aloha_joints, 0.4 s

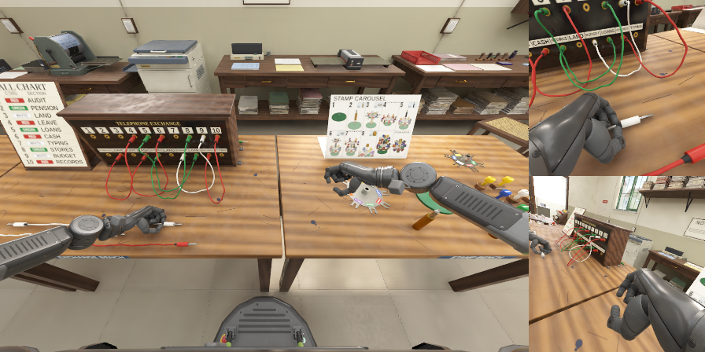R joints 48 71 -59 105 119 -33 -26, 454 -217 157, 1 52 -85, 77 54 34, 7, tips 17 31 106, 18 63 108, 7 44 74, -10 41 66, -21 39 60. L joints 39 81 -77 95 135 -13 -25, 400 379 -4, 0 -51 -86, -100 -1 0, 0, tips 18 -36 106, 19 -54 107, 7 -44 74, -10 -40 66, -22 -39 59. Torso joints 319. Base. Head 0 46. Camera 82 0 610, 68 0 -73, 0 -100 0
[0.674, 1.411, -1.339, 1.660, 2.364, -0.231, -0.431, 0.00, 0.018, -0.036, 0.106, 0.019, -0.054, 0.107, 0.007, -0.044, 0.074, -0.010, -0.040, 0.066, -0.022, -0.039, 0.059, 0.838, 1.231, -1.029, 1.836, 2.084, -0.569, -0.456, 0.08, 0.017, 0.031, 0.106, 0.018, 0.063, 0.108, 0.007, 0.044, 0.074, -0.010, 0.041, 0.066, -0.021, 0.039, 0.060, 0.319, 0.000, 0.000, 0.000, 0.001, 0.800]

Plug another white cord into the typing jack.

[0.704, 1.431, -1.356, 1.685, 2.321, -0.238, -0.376, 0.00, 0.018, -0.043, 0.102, 0.020, -0.047, 0.104, 0.007, -0.044, 0.068, -0.010, -0.040, 0.060, -0.021, -0.039, 0.055, 0.838, 1.231, -1.029, 1.836, 2.084, -0.569, -0.456, 0.08, 0.017, 0.031, 0.106, 0.018, 0.063, 0.108, 0.007, 0.044, 0.074, -0.010, 0.041, 0.066, -0.021, 0.039, 0.060, 0.319, 0.000, 0.000, 0.000, 0.002, 0.800]
